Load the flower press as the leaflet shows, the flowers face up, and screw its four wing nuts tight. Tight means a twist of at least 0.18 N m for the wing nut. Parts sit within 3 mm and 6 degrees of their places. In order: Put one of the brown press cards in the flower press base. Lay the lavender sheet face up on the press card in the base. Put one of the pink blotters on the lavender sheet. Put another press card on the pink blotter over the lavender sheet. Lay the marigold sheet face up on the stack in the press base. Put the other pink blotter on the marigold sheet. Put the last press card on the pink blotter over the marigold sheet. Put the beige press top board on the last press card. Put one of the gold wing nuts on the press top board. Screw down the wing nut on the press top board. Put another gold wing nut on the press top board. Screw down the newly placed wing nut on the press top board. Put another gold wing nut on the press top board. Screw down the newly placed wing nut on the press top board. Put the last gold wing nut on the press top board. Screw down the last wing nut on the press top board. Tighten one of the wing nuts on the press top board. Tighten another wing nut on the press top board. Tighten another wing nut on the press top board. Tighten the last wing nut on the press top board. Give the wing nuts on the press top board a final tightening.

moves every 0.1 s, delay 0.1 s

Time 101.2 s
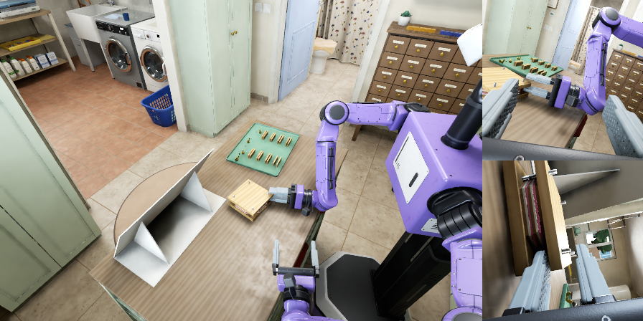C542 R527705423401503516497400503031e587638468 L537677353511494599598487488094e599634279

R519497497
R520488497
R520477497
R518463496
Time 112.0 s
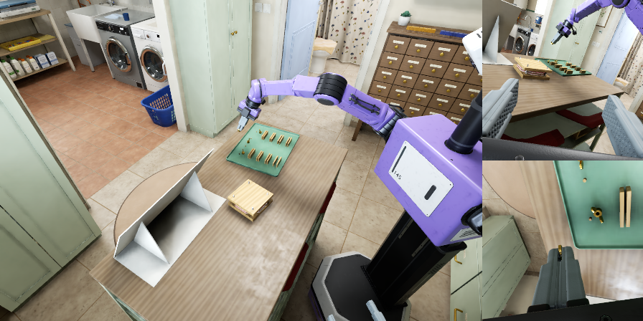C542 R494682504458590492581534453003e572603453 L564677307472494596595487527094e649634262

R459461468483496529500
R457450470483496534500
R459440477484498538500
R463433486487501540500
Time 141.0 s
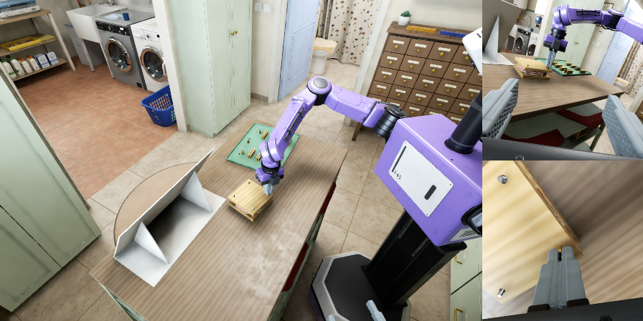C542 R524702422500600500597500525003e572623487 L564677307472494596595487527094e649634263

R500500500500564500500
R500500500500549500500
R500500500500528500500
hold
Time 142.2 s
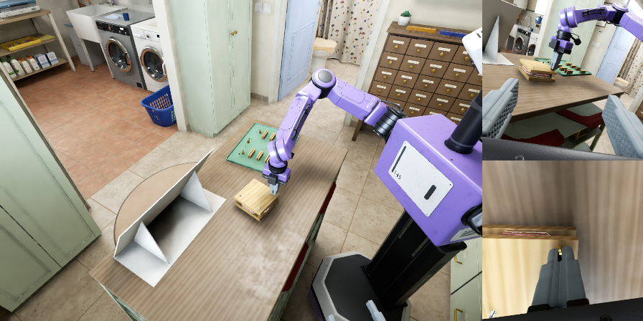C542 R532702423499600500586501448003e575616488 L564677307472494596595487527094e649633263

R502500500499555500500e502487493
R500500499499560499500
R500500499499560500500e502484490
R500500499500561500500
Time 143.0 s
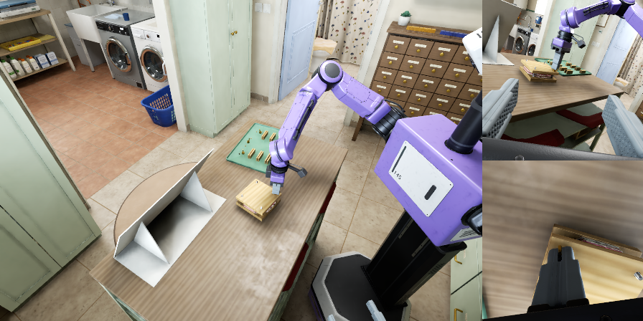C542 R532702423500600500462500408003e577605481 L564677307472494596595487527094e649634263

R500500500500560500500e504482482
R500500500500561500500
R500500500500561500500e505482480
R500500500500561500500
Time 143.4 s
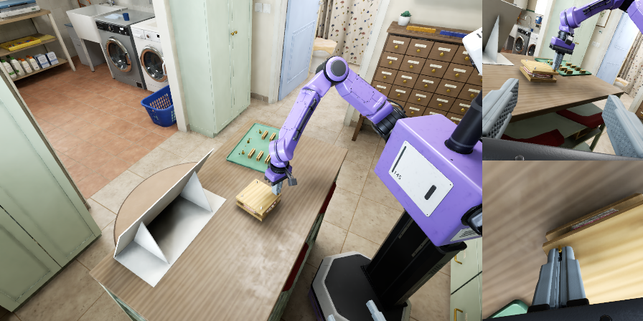C542 R532702423500600500410500457003e579598473 L564677307472494596595487527094e649633263

R500500500500560500500
R500500500500557500515e511475458
R500500500500540501512
hold
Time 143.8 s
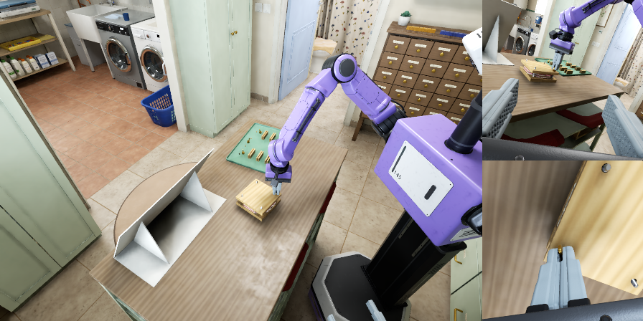C542 R532702423500600500403500523014e582591462 L564677307472494596595487527094e649633263

hold
R500499501500500500500
hold
hold
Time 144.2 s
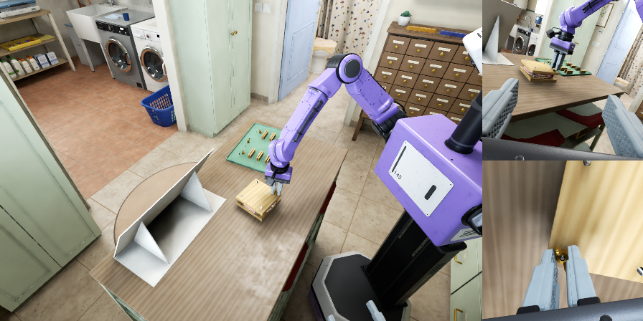C542 R532702423500600500404500527015e582590460 L564677307472494596595487527094e649633263

hold
hold
hold
R500489501500500500508e507493496
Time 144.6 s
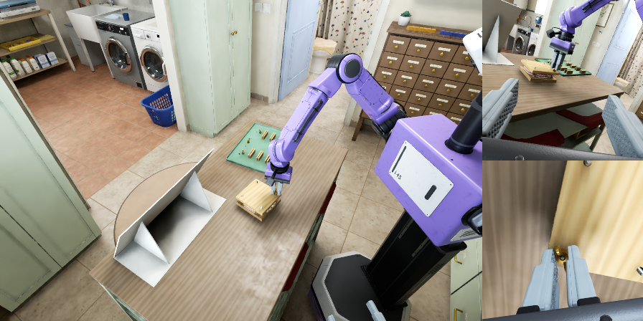C542 R532702423500600500404500527015e582590460 L564677307472494596595487527094e649633263

R498478504500496500500e513488497
R493474515500479500500e511492515
R488480529500458500500e504504537
R482493543500442500500e496517554
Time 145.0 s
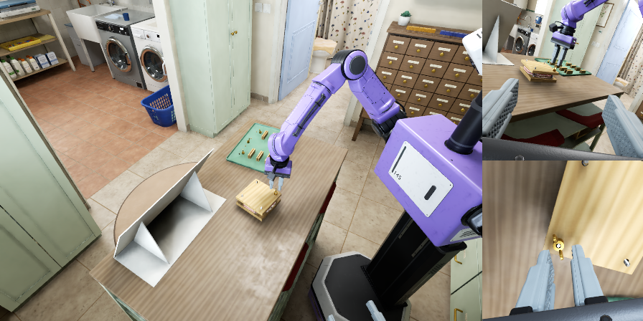C542 R531694427499600500400499506023e585588465 L565677307472493596595487527094e649634262

R478503552500437500500e494527557
R477510555501436500500e494533555
R478511554501437500500e496536551
R478511552501436500500e499537546
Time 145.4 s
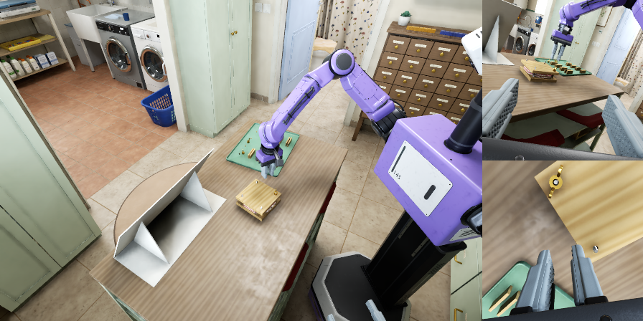C542 R524696443500600499418499443023e584595480 L564677308472494596595487527094e649634262

R478511552501436500500e500538540
R478511553501436500500e502537534
R477511554501437500500e503535529
R477511554500437500500
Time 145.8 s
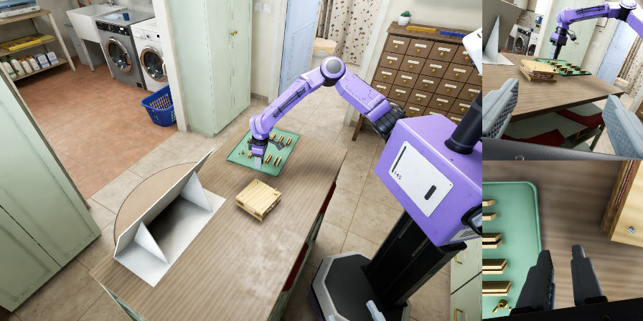C542 R516699461500600500481500402023e584608495 L564677307472494596595487527094e649634262

R478511553500436500500
R478511553500436501500
R478510553501436501500
R478510552501436501500e494527504
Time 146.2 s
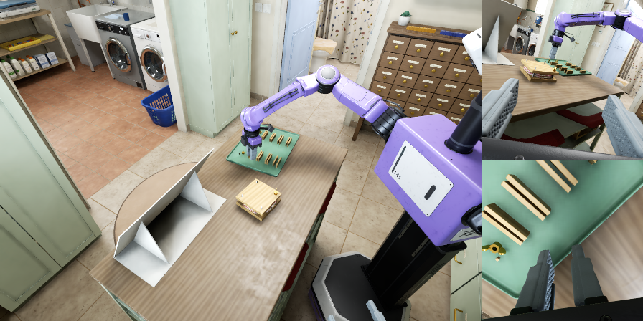C542 R507704482500600499563499422023e584621502 L564677307472494596595487527094e649633262

R479509549501436501500
R482508540500436501500
R486506530500439501500
R491503516500457501500
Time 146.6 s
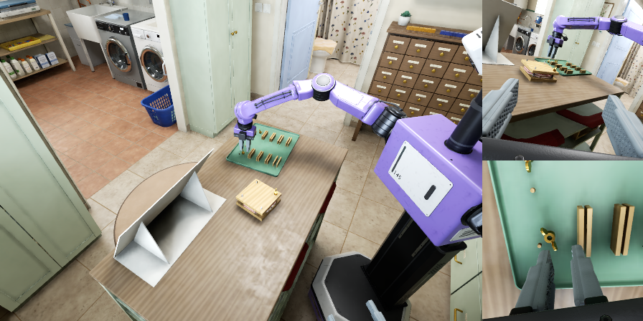C542 R501707498500600499599499487023e581629502 L564677308472494596595487527094e649634262

R496501507
hold
R500500499
hold
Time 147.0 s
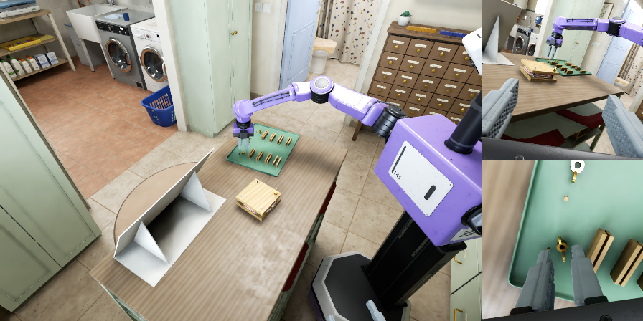C542 R500707500500600500600500506023e581630502 L564677307472494596595487527094e649634263

R499500499500500500500
hold
R500503500500500500495
R500508500
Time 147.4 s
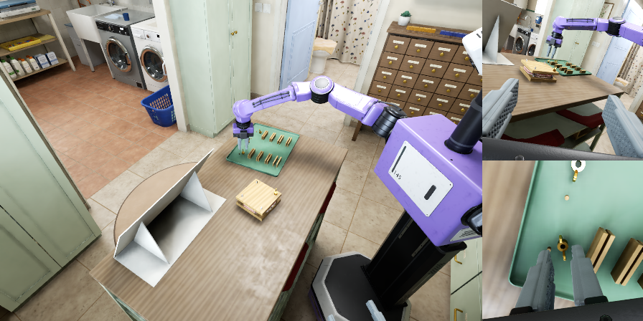C542 R499707500500600500600500506021e581630502 L564677307472494596595487527094e649634263

R500512500500500499500
R499513500
R499512499
R500512499
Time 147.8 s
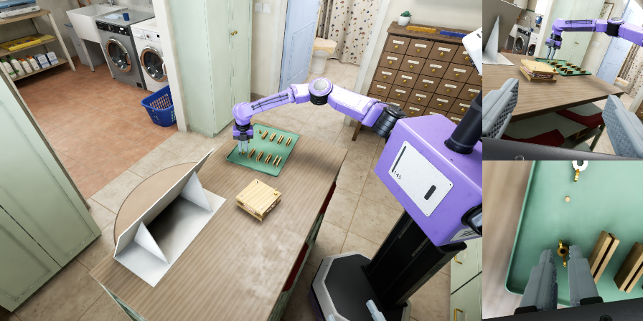C542 R499711500501600500600499506018e579632500 L564677307472494596595487527094e649634263

R500509500
hold
R500502500
hold
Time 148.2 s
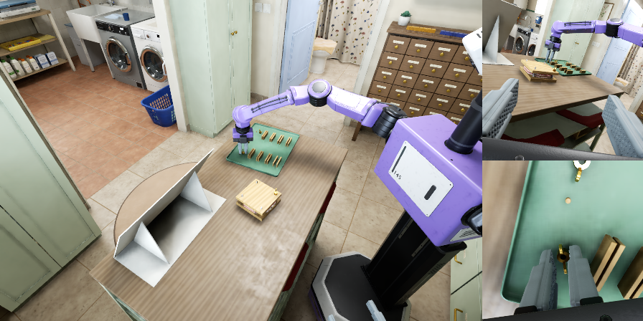C542 R499714500501600500600499506018e579633500 L564677307472494596595487527094e649634263

R500500500500500500483
hold
hold
hold
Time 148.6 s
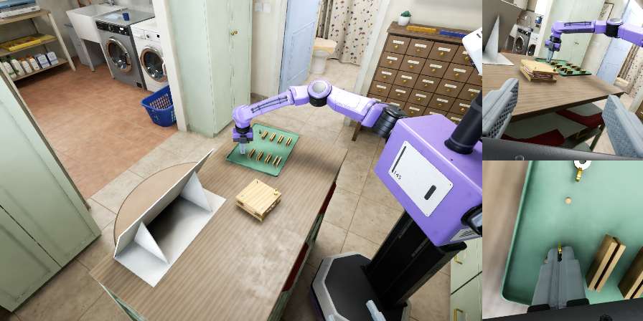C542 R499714500501600500600499506003e579633500 L564677307472494596595487527094e649634262

hold
hold
R500488499
R501476498500497500500
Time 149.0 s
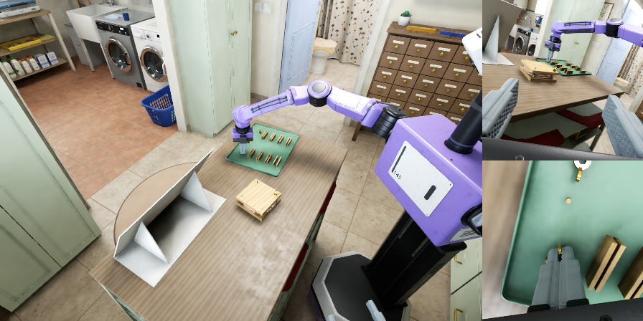C542 R499714499501600500600499506003e579633500 L564677307472494596595487527094e649634262

R502463491500485500500e509488508
R506461482500471500500
R509467465500461500500
R512478451500457500500
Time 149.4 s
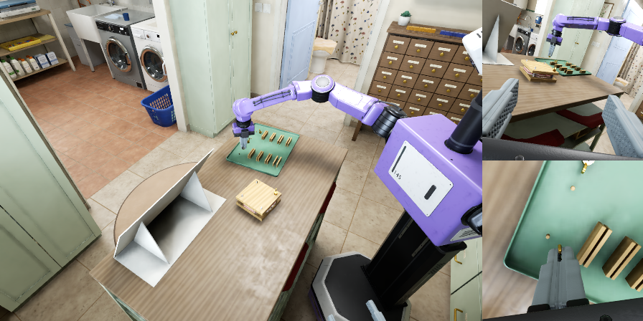C542 R500702496500600500596500527003e581630502 L564677307472494596595487527094e649633263

R514487440500456500500
R514491437500456500500
R515492436500457500500e495496494
R515492436500457499500e493498491
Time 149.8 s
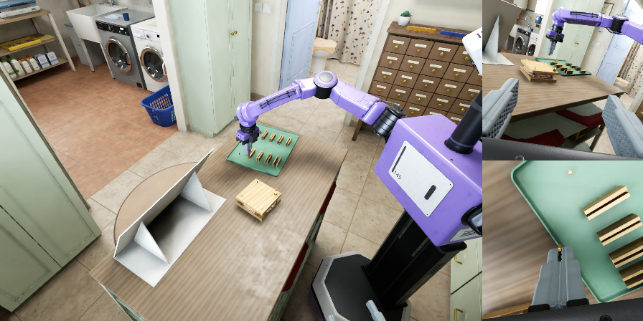C542 R505697473500600501564500576003e582625502 L564677307472494596595487527094e649633263

R515492436499457499500
R515492436499457499500
R515495438499457500500
R514498442500457500500
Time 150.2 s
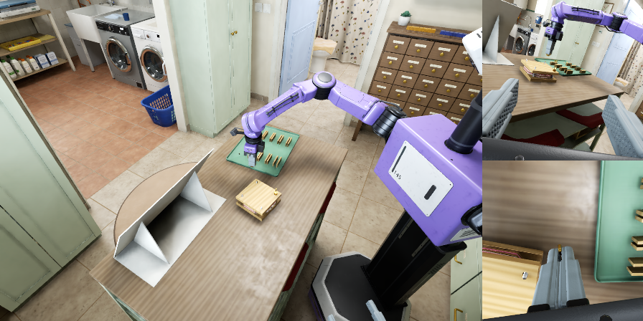C542 R511694451500600500517500598003e579624497 L564677307472494596595487527094e649633262

R511506457500457500500
R507512472499460500500
R503512488499472500500e496511498
hold
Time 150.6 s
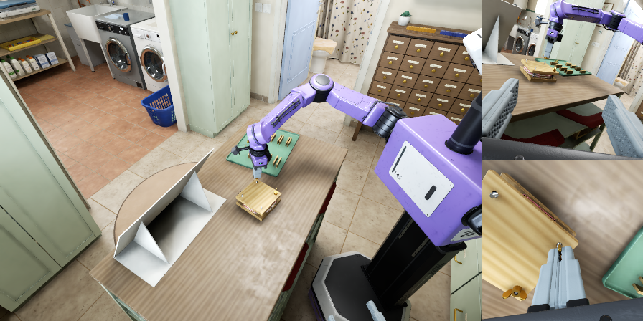C542 R514697439500600500473500596003e576625493 L564677307472494596595487527094e649633263

R500501500
hold
R500499500500500500500
R500500500
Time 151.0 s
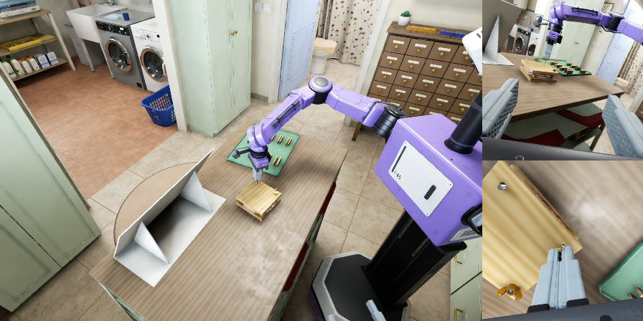C542 R514697438500600500467500594003e575627493 L564677307472494596595487527094e649633262

hold
hold
R501503501
R501506501
R501508501499500500500
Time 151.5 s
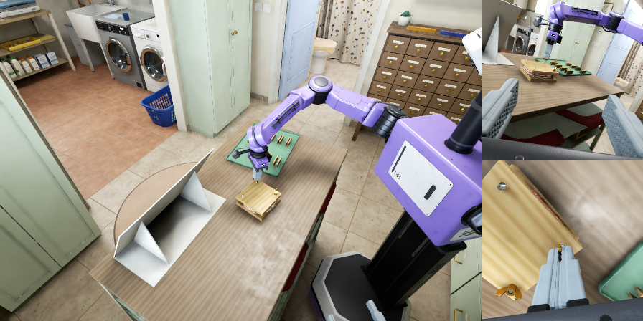C542 R514698439500600500467500594003e575627493 L564677307472494596595487527094e649633262

R500508500
R500507500
R500506500500504500500
R500505500500523499500
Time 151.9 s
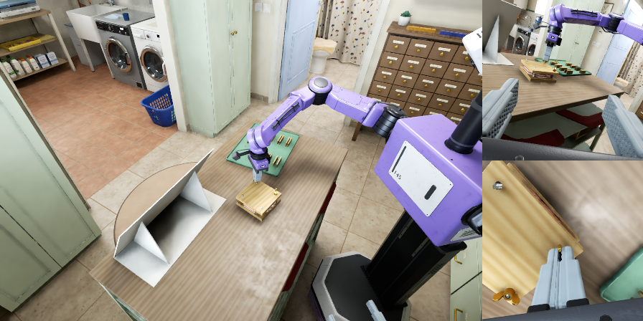C542 R514701439500600499467501595003e575628494 L564677307472494596595487527094e649633262

R499502499500545499500
R499501499500562500500e499490495
R499501499501567499500
R499501499501568499500
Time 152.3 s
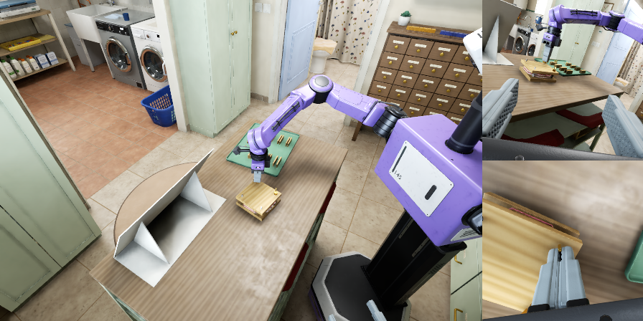C542 R514701438500600499519501598003e575625493 L565677307472494596595487527094e649633263

R499501499500568499500e499488493
R499501499500569499500
R499501500500569499500
R499501500500568499500e499486491
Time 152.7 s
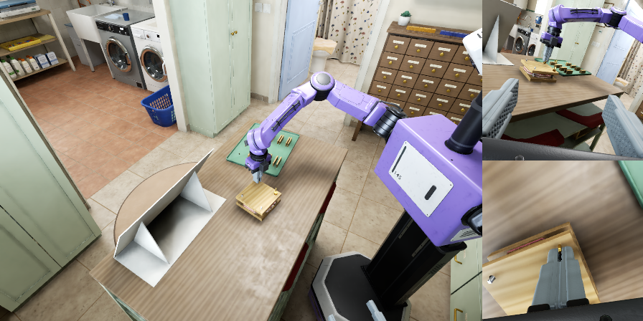C542 R514701438500600500585500553003e575621490 L564677307472494596595487527094e649634262

R498501500500568500500
R498501500500568500500
R498501500500568500500e500485488
R498501500500568499500
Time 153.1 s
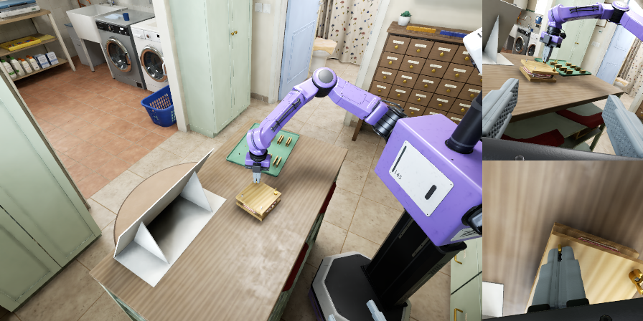C542 R514701438500600500597500474003e575615487 L565677307472494596595487527094e649633263

R498501500500568499500
R498501501500568500500e501483485
R499501501500568500500
R499501501500568499500
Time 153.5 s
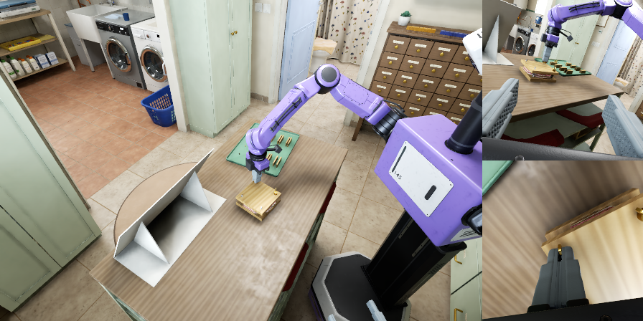C542 R513701438500600499537499407003e575608481 L565677307472494596595487527094e649634262

R499501501500568499500e501484481
R500501501500568499500
R500501501501568499500
R500501501500568499500e502485476
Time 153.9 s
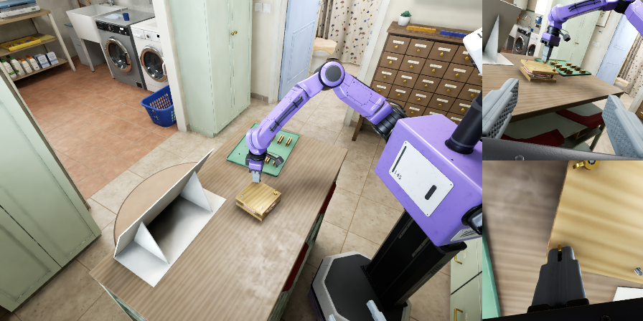C542 R513701439500600499457499410003e576602473 L564677307472494596595487527094e649633262

R500500501500568499500
R500500501500568499500e503488476
R500500501500568499500
R500500501500568499500e503491473
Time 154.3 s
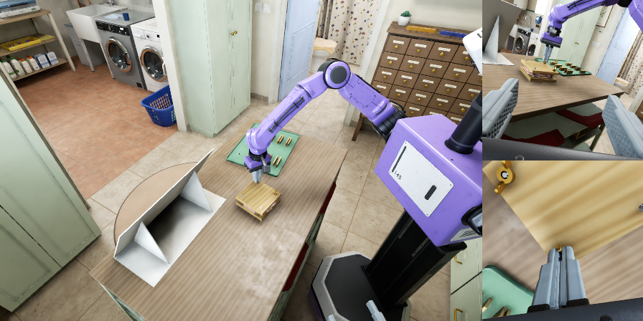C542 R514701439501600499408500461003e577598467 L564677307472494596595487527094e649633262

R501500500501564500540
R500500500501545500500
R500500500501523500500
hold
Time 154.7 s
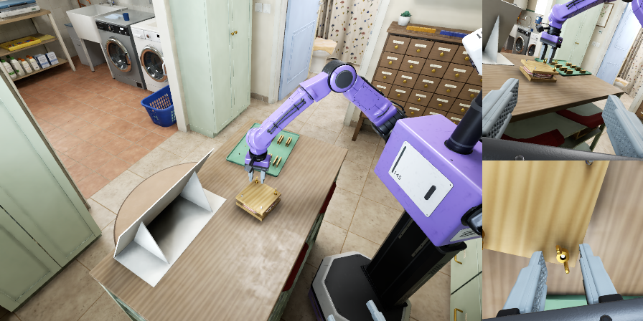C542 R514701439501600500404501528043e578595457 L564677307472494596595487527094e649634262

R500500501500497500500
R500500501500476500500e498503514
R500500500499454500500
R500500500499437500500
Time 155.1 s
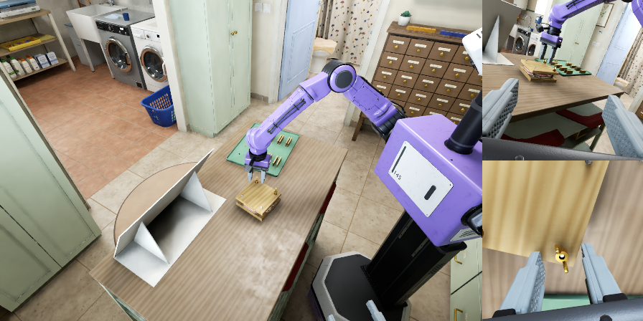C542 R514701439501600500401501517043e578596457 L564677307472494596595487527094e649634262

R499500500499432500500
R499501500500431501500e497513528
R500500499500431501500
R500500499500431501500
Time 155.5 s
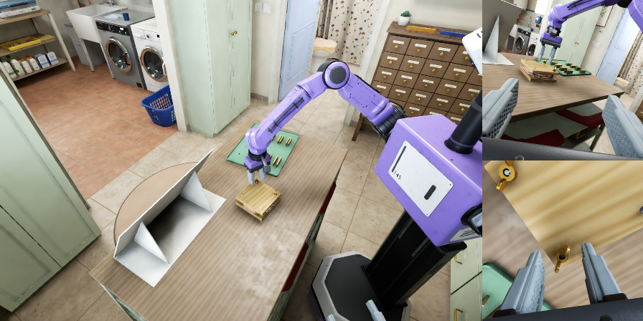C542 R513701439501600499420500440043e576599467 L564677307472494596595487527094e649634263

R500500500500431500500e497516525
R500501500500431500500
R500500500500432500500
R500500499499432500500e499518521
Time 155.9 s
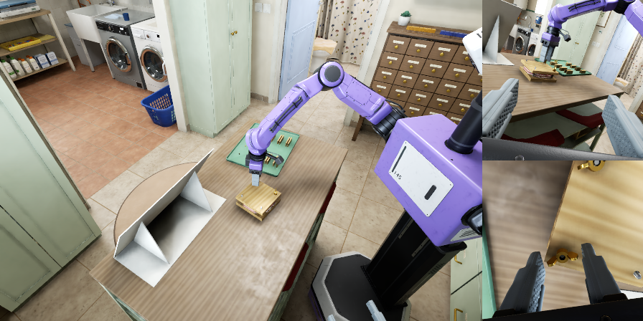C542 R513701439501600500502500400043e575606478 L564677307472494596595487527094e649633263

R501500499499431500500
R501500499499431501500
R501500500500431501500e499518516
R501500500500431501500
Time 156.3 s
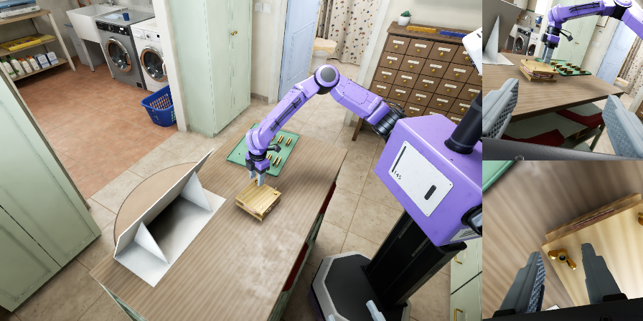C542 R514701438500600499575499434043e575612484 L564677307472494596595487527094e649633263

R500500500500431500500
R500500500500431500500e499518511
R500500500500432500500
R501500500500431501500
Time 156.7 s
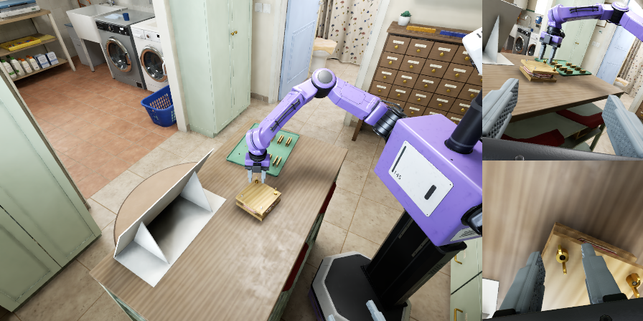C542 R514701438501600500599499512043e575618488 L564677307472494596595487527094e649634262

R501500500499431501500
R501500500499431501500e500516509
R500500501499431500500
R500500501500431501500
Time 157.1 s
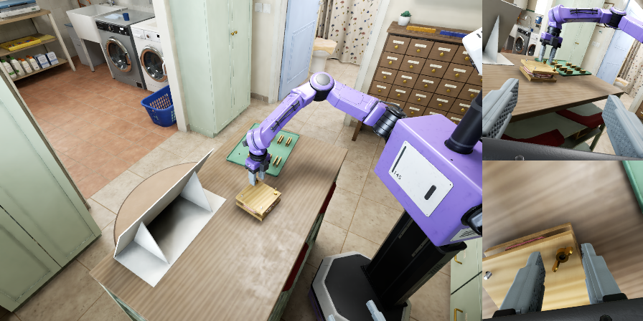C542 R514701438501600499558500582043e575623491 L564677307472494596595487527094e649633262

R499501501500431501500e500513505
R500500500500431501500
R500500500500431500500
R500499500499431500500e500513504
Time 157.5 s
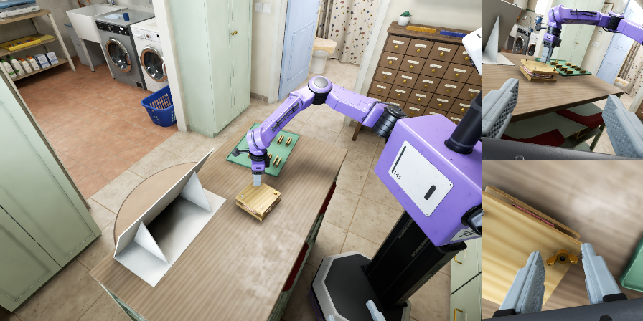C542 R514701439500600500488500599043e575626493 L564677307472494596595487527094e649634262

R500500500499434500500
R500501500499447500500
R500500500500462501500
R500500500500474501500
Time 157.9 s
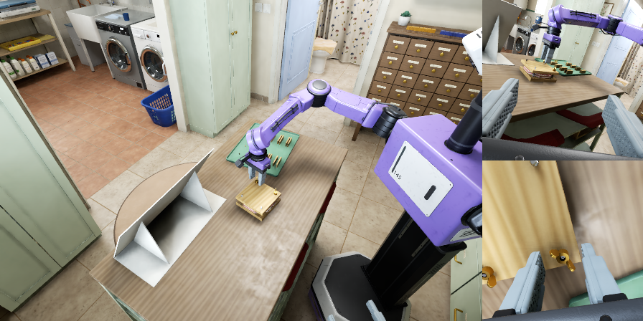C542 R514701439501600499424501565043e575630494 L564677307472494596595487527094e649634262

R500500500500478500500
R500500500500478500500e500510502
R500500499500478500500e500526504
R500500500500484500500e501529505
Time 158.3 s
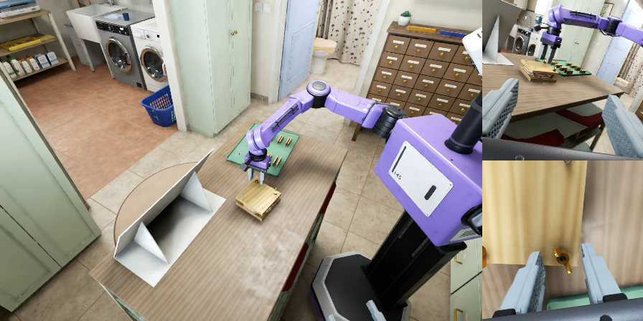C542 R514701438501600499409501541043e575632494 L564677307472494596595487527094e649634262

hold
R500500501500498500500
hold
hold
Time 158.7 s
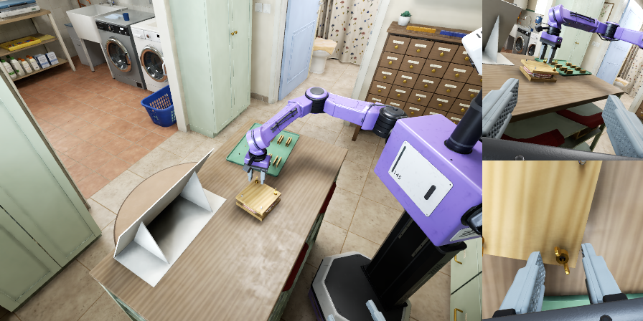C542 R514701438501600499405501531043e575639495 L564677307472494596595487527094e649634262

hold
R500500501500500500460
R500500501500500500460
R500500500500500500460
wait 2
R500500500500500500478
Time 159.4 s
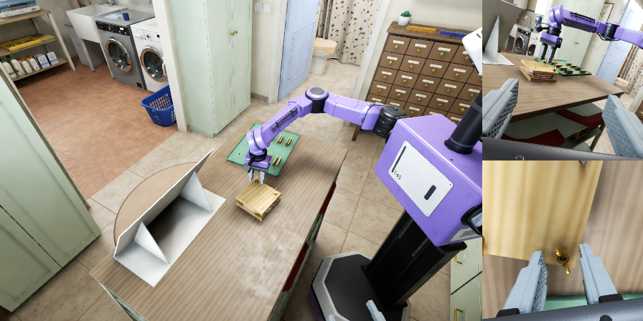C542 R514701438501600499405501531022e575639495 L564677307472494596595487527094e649634262

R500500500500502500500
R500500500500519500500
R500500500500541500500
R500500500500560500500e500494500
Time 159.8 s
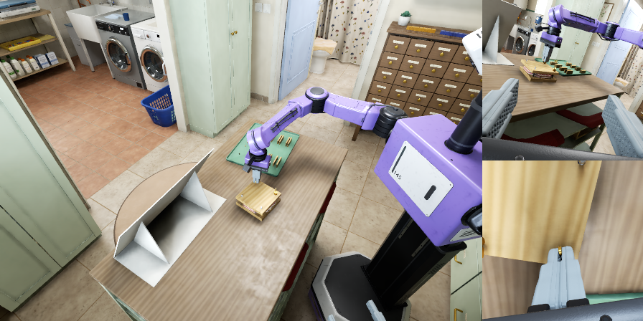C542 R514701438500600499409501542003e575638495 L564677307472494596595487527094e649634262

R500500500500567499500
R500500500500569499500
R500500500500569499500
R500500500501569499500e499490497
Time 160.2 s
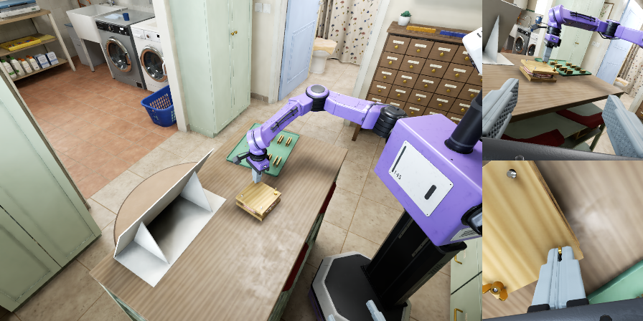C542 R514701438500600499456501590003e575636495 L564677307472494596595487527094e649633263

R501500500501569499500
R501500500501569499500
R501500500500569499500e499490497
R500500500500569499500
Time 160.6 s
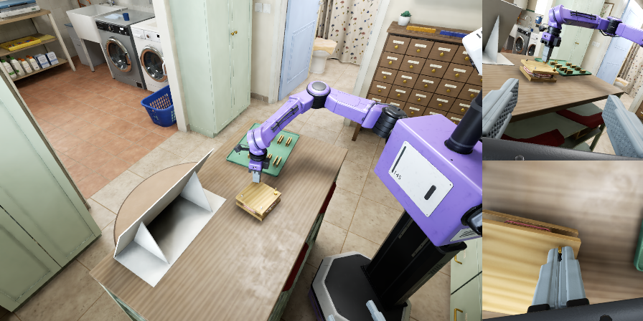C542 R514701439500600500538500593003e575632494 L564677307472494596595487527094e649634262

R500500500500570499500
R500500500500570499500e500488496
R500500499500570499500
R500500499500569500500e501489497
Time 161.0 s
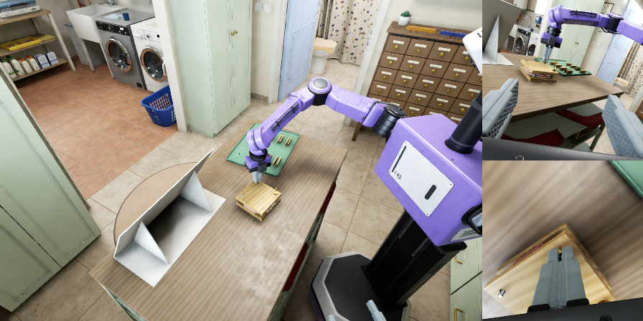C542 R514701439500600500594500534003e575628493 L564677307472494596595487527094e649633263

R500500499500569500500
R500500500500569500500e500489496
R500500500500569499500
R499500500500569499500
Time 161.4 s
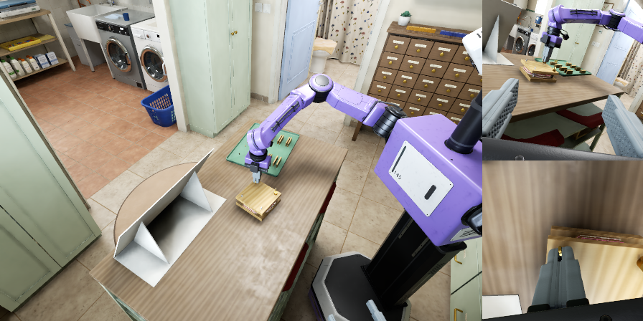C542 R514702439500600500588500453003e575623491 L564677307472494596595487527094e649633262

R499500500500569499500e500486492
R499500500500569500500
R500500500500569499500e500486491
R500500500500569499500
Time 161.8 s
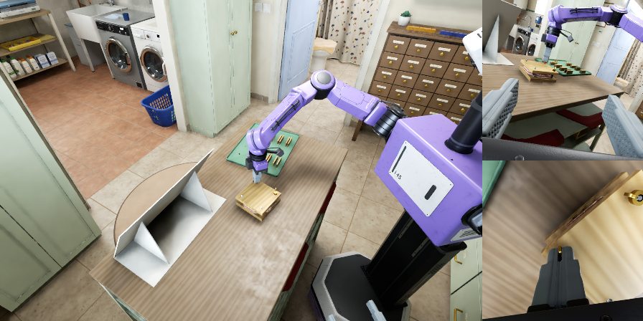C542 R514702438500600499524499403003e575618489 L564677307472494596595487527094e649634263

R500500500500569499500e500485489
R500500500501569499500
R500500501500569499500e500485486
R500500501500569499500
